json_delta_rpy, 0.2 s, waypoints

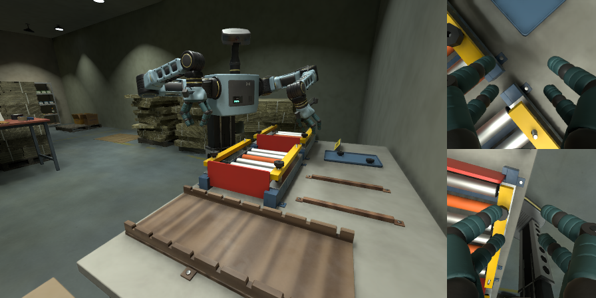R 333 -422 260, 0 0 -100, -78 -63 0, 39, tips 19 -28 131, 19 28 131, -19 28 131, -19 -28 131. L 471 152 180, 13 48 -87, 96 -27 0, 54, tips 19 35 131, 19 -35 131, -19 -35 131, -19 35 131. Base. Camera 1033 -791 379, -78 55 -28, 58 81 -3

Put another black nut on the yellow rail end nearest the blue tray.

{"right": {"position": {"x": -1.1, "y": 1.3, "z": 0.9}, "rotation": {"roll": -0.1, "pitch": -0.1, "yaw": 0.0}, "thumb": {"thumb_x": 0.0, "thumb_y": -0.1, "thumb_z": 0.0}, "index": {"index_x": 0.0, "index_y": 0.1, "index_z": -0.1}, "middle": {"middle_x": 0.0, "middle_y": -0.1, "middle_z": -0.1}, "ring": {"ring_x": 0.0, "ring_y": -0.5, "ring_z": -0.1}}, "left": {"position": {"x": 26.8, "y": 31.0, "z": 7.2}, "rotation": {"roll": 0.1, "pitch": 0.1, "yaw": -5.3}, "grip": 0.39, "thumb": {"thumb_x": 0.0, "thumb_y": -4.9, "thumb_z": 0.0}, "index": {"index_x": 0.0, "index_y": 4.9, "index_z": 0.0}, "middle": {"middle_x": 0.0, "middle_y": 4.9, "middle_z": 0.0}, "ring": {"ring_x": 0.0, "ring_y": -4.9, "ring_z": -1.0}}, "base": {"forward": 0.1, "left": -0.1, "turn_left": 0.0}}
